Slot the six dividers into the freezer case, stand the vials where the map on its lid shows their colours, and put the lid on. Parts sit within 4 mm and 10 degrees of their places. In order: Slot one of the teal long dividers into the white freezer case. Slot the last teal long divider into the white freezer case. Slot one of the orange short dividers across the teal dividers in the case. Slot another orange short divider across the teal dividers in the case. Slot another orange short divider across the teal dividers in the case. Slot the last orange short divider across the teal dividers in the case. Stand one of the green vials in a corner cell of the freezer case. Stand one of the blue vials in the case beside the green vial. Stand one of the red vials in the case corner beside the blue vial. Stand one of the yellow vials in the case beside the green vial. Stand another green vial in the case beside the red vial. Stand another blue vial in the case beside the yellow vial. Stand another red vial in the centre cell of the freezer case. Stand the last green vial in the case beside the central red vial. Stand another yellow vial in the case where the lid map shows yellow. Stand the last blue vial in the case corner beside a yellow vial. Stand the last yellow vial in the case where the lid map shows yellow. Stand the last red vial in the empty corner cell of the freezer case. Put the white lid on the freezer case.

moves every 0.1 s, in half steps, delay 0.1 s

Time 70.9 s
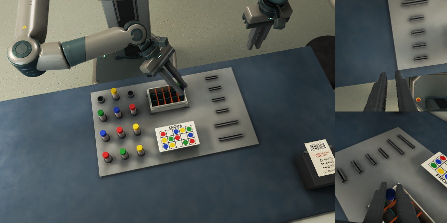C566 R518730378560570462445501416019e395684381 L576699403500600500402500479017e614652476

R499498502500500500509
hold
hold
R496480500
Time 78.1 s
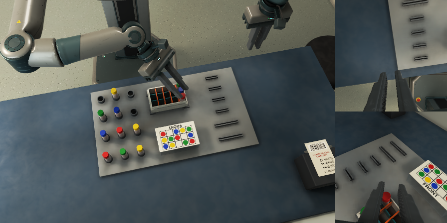C566 R516722369560570462445501416028e392676380 L577699403500600500402500479017e614652476

R391492426e391492510
R388502423499498502500e391498515
R388506423e394494518
R388508423e397498522
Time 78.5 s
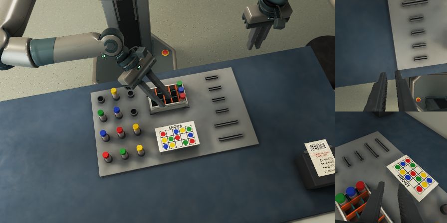C566 R500718357560570462446501416028e375673382 L576699402500600500402500479017e614651476

R391514426e409504523
R399522432e420514524
R421534447e440520520
R450542470e463526513
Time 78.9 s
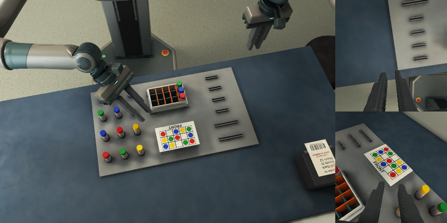C566 R483721345560571462446500416028e359673385 L576699402500600500402500479017e614652476

R476546486e486528507
R493544497
R497536501
R499524502
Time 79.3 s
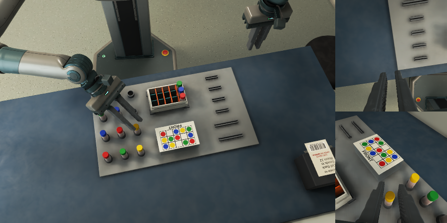C566 R477728341560571462446500416028e355677387 L577699402500600500402500479017e614652476

R497510501
hold
hold
R498498504498500499500
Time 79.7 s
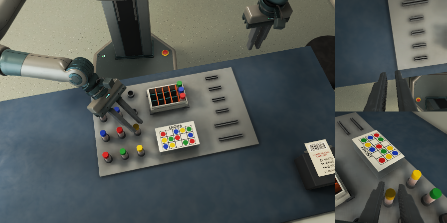C566 R477731341560571462446500416028e355680387 L576699403500600500402500479017e614652476

hold
hold
hold
R497498501500500500472
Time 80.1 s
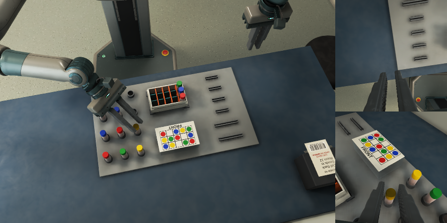C566 R477731341560570462446500416028e354680387 L576699403500600500402500479017e614652476

hold
hold
hold
R499492502
R500462504
